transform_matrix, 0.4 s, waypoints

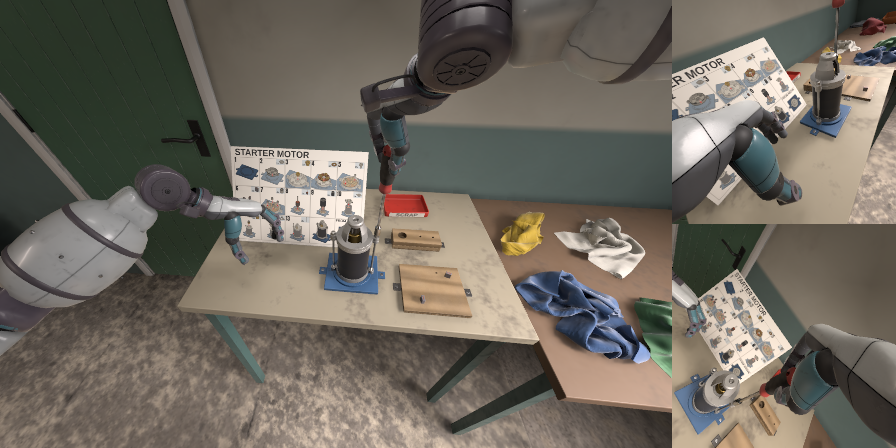R 645 -55 371, 14 -15 -98, 92 40 6, 11, tips 21 37 152, 24 82 155, 9 55 79. L 618 243 127, -18 -25 -95, -81 58 0, 84, tips 22 -6 153, 33 -110 155, 9 -110 154. Base. Camera 205 7 611, 73 7 -69, 9 -100 0
right matrix: -0.379 0.915 0.136 0.645 0.905 0.397 -0.155 -0.055 -0.196 0.064 -0.979 0.371; gripper: 0.011; thumb: 0.021 0.037 0.152; index: 0.024 0.082 0.155; middle: 0.009 0.055 0.079
left matrix: -0.554 -0.813 -0.179 0.618 -0.773 0.582 -0.251 0.243 0.309 -0.001 -0.951 0.127; gripper: 0.084; thumb: 0.022 -0.006 0.153; index: 0.033 -0.110 0.155; middle: 0.009 -0.110 0.154
base: 0.000 0.000 0.000

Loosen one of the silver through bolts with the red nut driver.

right matrix: -0.814 0.550 0.187 0.644 0.552 0.832 -0.049 -0.056 -0.183 0.063 -0.981 0.368; gripper: 0.000; thumb: 0.027 0.078 0.135; index: 0.031 0.041 0.136
left matrix: -0.554 -0.813 -0.181 0.618 -0.773 0.583 -0.250 0.244 0.309 0.001 -0.951 0.126; gripper: 0.085; thumb: 0.022 -0.005 0.153; index: 0.034 -0.110 0.155; middle: 0.009 -0.111 0.154
